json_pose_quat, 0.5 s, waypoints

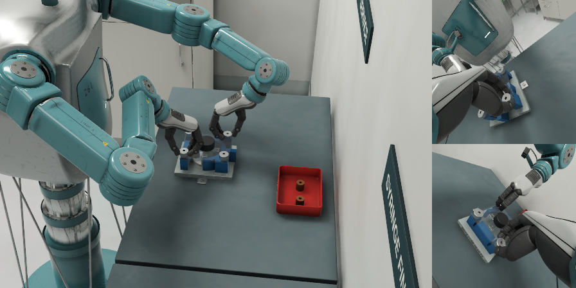R 367 -42 72, 0 1 -100, 96 28 0, 17, tips 15 31 124, 24 62 125, 6 62 125. L 473 47 71, -1 0 -100, 98 21 -1, 17, tips 18 -32 124, 24 -64 125, 6 -64 125. Base. Camera 600 -1296 1062, -9 79 -61, 99 12 0
{"right": {"position": [0.367, -0.042, 0.072], "rotation": [0.002, -0.602, -0.799, -0.004], "gripper": 0.017, "thumb": [0.015, 0.031, 0.124], "index": [0.024, 0.062, 0.125], "middle": [0.006, 0.062, 0.125]}, "left": {"position": [0.473, 0.047, 0.071], "rotation": [0.002, -0.630, -0.777, 0.004], "gripper": 0.017, "thumb": [0.018, -0.032, 0.124], "index": [0.024, -0.064, 0.125], "middle": [0.006, -0.064, 0.125]}, "base": [0.000, 0.000, 0.000]}

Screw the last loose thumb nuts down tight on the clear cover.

{"right": {"position": [0.368, -0.042, 0.073], "rotation": [-0.001, -0.642, -0.766, -0.001], "gripper": 0.002, "thumb": [0.017, 0.047, 0.119], "index": [0.022, 0.054, 0.122], "middle": [0.006, 0.055, 0.122]}, "left": {"position": [0.474, 0.045, 0.072], "rotation": [0.000, -0.670, -0.742, 0.001], "gripper": 0.002, "thumb": [0.014, -0.044, 0.120], "index": [0.023, -0.058, 0.123], "middle": [0.006, -0.058, 0.122]}}
